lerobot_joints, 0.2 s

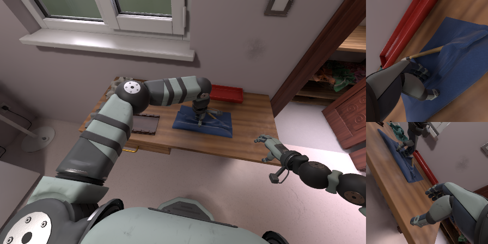R joints 94 93 68 139 24 27 -86, 410 -262 870, 23 10 -97, 91 33 26, 66, tips 12 0 105, 17 79 105, 3 79 105, -10 79 102. L joints 95 2 73 67 69 5 -24, 543 -3 821, -33 0 -94, -94 -1 33, 38, tips 13 -14 105, 17 -64 105, 3 -65 105, -10 -65 102. Torso joints 688. Base. Head 10 55. Camera 125 10 1410, 56 10 -82, 17 -98 0
{"right_j1.pos": 94.2, "right_j2.pos": 93.4, "right_j3.pos": 67.7, "right_j4.pos": 138.9, "right_j5.pos": 24.0, "right_j6.pos": 26.7, "right_j7.pos": -85.6, "right_grip.pos": 82, "right_thumb_x.pos": 12.3, "right_thumb_y.pos": 0.1, "right_thumb_z.pos": 104.8, "right_index_x.pos": 17.5, "right_index_y.pos": 78.5, "right_index_z.pos": 105.5, "right_middle_x.pos": 3.2, "right_middle_y.pos": 78.8, "right_middle_z.pos": 105.1, "right_ring_x.pos": -10.2, "right_ring_y.pos": 79.1, "right_ring_z.pos": 102.3, "left_j1.pos": 94.9, "left_j2.pos": 1.8, "left_j3.pos": 72.9, "left_j4.pos": 66.7, "left_j5.pos": 68.8, "left_j6.pos": 5.3, "left_j7.pos": -23.7, "left_grip.pos": 47, "left_thumb_x.pos": 12.9, "left_thumb_y.pos": -14.1, "left_thumb_z.pos": 104.7, "left_index_x.pos": 17.4, "left_index_y.pos": -64.2, "left_index_z.pos": 105.2, "left_middle_x.pos": 3.1, "left_middle_y.pos": -65.2, "left_middle_z.pos": 105.2, "left_ring_x.pos": -10.2, "left_ring_y.pos": -65.0, "left_ring_z.pos": 102.2, "t1.pos": 687.8, "forward.pos": 0.0, "left.pos": 0.0, "turn_left.pos": 0.0, "pan.pos": 10.0, "tilt.pos": 55.1}

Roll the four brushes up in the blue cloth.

{"right_j1.pos": 94.2, "right_j2.pos": 93.5, "right_j3.pos": 67.7, "right_j4.pos": 139.0, "right_j5.pos": 24.0, "right_j6.pos": 26.7, "right_j7.pos": -85.6, "right_grip.pos": 82, "right_thumb_x.pos": 12.4, "right_thumb_y.pos": -0.2, "right_thumb_z.pos": 104.8, "right_index_x.pos": 17.5, "right_index_y.pos": 78.4, "right_index_z.pos": 105.5, "right_middle_x.pos": 3.2, "right_middle_y.pos": 79.0, "right_middle_z.pos": 105.1, "right_ring_x.pos": -10.3, "right_ring_y.pos": 79.0, "right_ring_z.pos": 102.3, "left_j1.pos": 94.8, "left_j2.pos": 1.1, "left_j3.pos": 72.9, "left_j4.pos": 65.3, "left_j5.pos": 69.7, "left_j6.pos": 3.6, "left_j7.pos": -24.4, "left_grip.pos": 16, "left_thumb_x.pos": 13.9, "left_thumb_y.pos": -35.1, "left_thumb_z.pos": 99.7, "left_index_x.pos": 17.4, "left_index_y.pos": -53.2, "left_index_z.pos": 103.2, "left_middle_x.pos": 3.1, "left_middle_y.pos": -59.2, "left_middle_z.pos": 104.2, "left_ring_x.pos": -10.2, "left_ring_y.pos": -60.8, "left_ring_z.pos": 102.2, "t1.pos": 687.7, "forward.pos": -0.1, "left.pos": 0.0, "turn_left.pos": 0.0, "pan.pos": 10.1, "tilt.pos": 55.0}
